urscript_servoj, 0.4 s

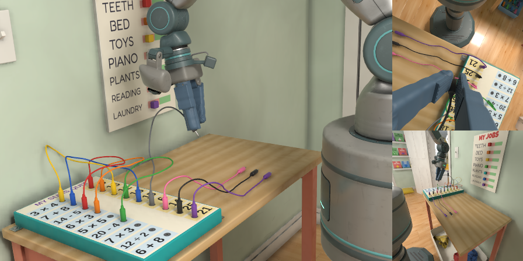R joints 9 28 114 6 51 2, 459 -44 210, -22 12 -97, 27 96 6, 10. Torso joints 179. Base. Camera 187 1064 535, 23 -93 -29, -97 -22 -5
servoj([0.1539, 0.4913, 1.9935, 0.1134, 0.8962, 0.0320])
rq_move(226)
set_torso([0.179])
set_base([0.000, 0.000, 0.0000])

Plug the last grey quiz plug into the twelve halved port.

servoj([0.0189, 0.4284, 2.1021, 0.1576, 0.6632, 0.3887])
rq_move(255)
set_base([0.000, 0.000, -0.0001])
